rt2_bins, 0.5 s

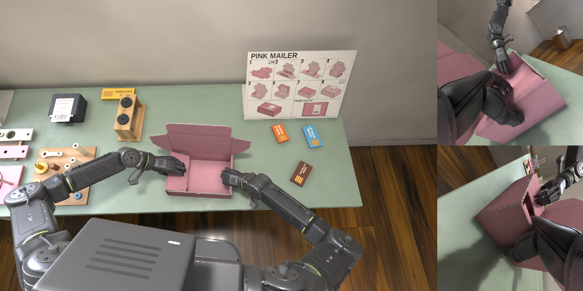R 425 -107 22, 43 0 -90, 2 100 0, 5, tips 11 31 103, 17 48 104, 3 50 104, -11 50 101, -23 50 92. L 408 111 68, 3 -23 -97, -7 97 -23, 52, tips 13 -7 104, 18 -70 105, 3 -72 105, -10 -71 102, -23 -69 93. Base. Camera 133 -88 1042, 39 4 -92, 10 -100 0

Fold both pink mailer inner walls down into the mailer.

0 128 128 128 128 128 128 255 128 128 128 128 128 128 128 128 128 128 128 128 128 128 128 133 132 117 177 100 129 143 128 119 127 128 135 128 128 132 127 128 131 128 128 131 128 128 128 128
